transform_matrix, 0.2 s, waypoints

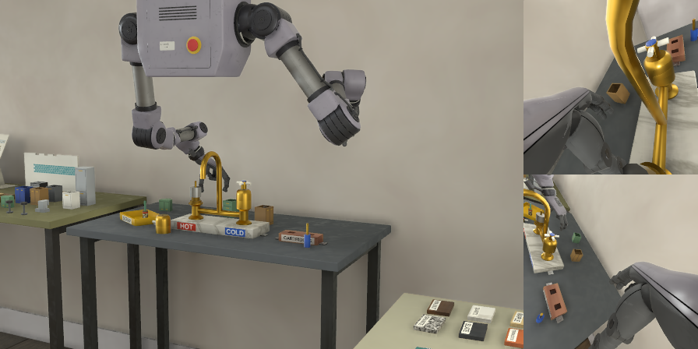R 411 -305 359, 0 0 -100, 85 53 0, 96, tips 15 -12 123, 26 105 124, 5 106 125, -16 106 122, -40 102 103. L 502 236 145, 0 0 -100, -70 71 0, 74, tips 10 -4 124, 25 -93 126, 5 -93 125, -11 -40 66, -27 -38 59. Base. Camera -1669 -1039 561, 89 44 -14, 44 -90 0
right matrix: -0.534 0.846 0.005 0.411 0.846 0.534 -0.001 -0.305 -0.003 0.003 -1.000 0.359; gripper: 0.096; thumb: 0.015 -0.012 0.123; index: 0.026 0.105 0.124; middle: 0.005 0.106 0.125; ring: -0.016 0.106 0.122; little: -0.040 0.102 0.103
left matrix: -0.711 -0.703 0.000 0.502 -0.703 0.711 0.000 0.236 0.001 0.000 -1.000 0.145; gripper: 0.074; thumb: 0.010 -0.004 0.124; index: 0.025 -0.093 0.126; middle: 0.005 -0.093 0.125; ring: -0.011 -0.040 0.066; little: -0.027 -0.038 0.059
base: 0.000 0.000 0.000

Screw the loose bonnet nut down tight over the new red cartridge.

right matrix: -0.534 0.846 0.003 0.409 0.846 0.534 0.000 -0.305 -0.002 0.003 -1.000 0.358
left matrix: -0.711 -0.703 0.000 0.473 -0.703 0.711 0.000 0.227 0.001 0.000 -1.000 0.143; gripper: 0.073; thumb: 0.016 -0.006 0.125; index: 0.025 -0.092 0.125
